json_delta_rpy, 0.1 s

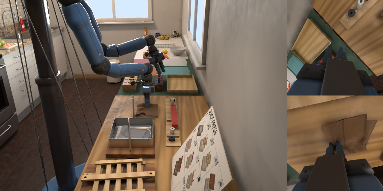R 437 -9 33, -2 -10 -99, -20 -97 11, 12. L 568 193 172, 33 -6 -94, -89 -35 -29, 23. Base. Camera 232 -1426 709, 12 91 -40, 99 -14 -3

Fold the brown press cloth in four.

{"right": {"position": {"x": 0.6, "y": 1.4, "z": -2.1}, "grip": 0.29}}
